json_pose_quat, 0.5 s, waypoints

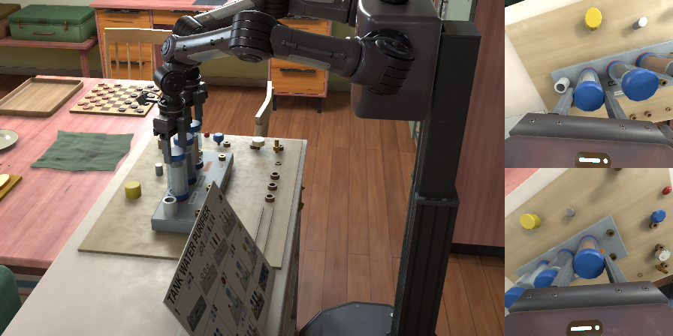R 592 -39 182, 0 0 -100, -42 -91 0, 57. L 593 140 182, 0 0 -100, -33 -94 0, 57. Base. Camera 179 1505 922, 13 -86 -49, -99 -15 0
{"right": {"position": [0.592, -0.039, 0.182], "rotation": [0.000, 0.977, -0.213, -0.002], "gripper": 0.057}, "left": {"position": [0.593, 0.140, 0.182], "rotation": [0.001, 0.985, -0.170, 0.001], "gripper": 0.057}, "base": [0.000, 0.000, 0.000]}

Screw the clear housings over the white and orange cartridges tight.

{"right": {"rotation": [0.001, 0.976, -0.220, -0.001], "gripper": 0.056}, "left": {"position": [0.594, 0.141, 0.182], "rotation": [0.002, 0.973, -0.229, -0.001], "gripper": 0.054}}
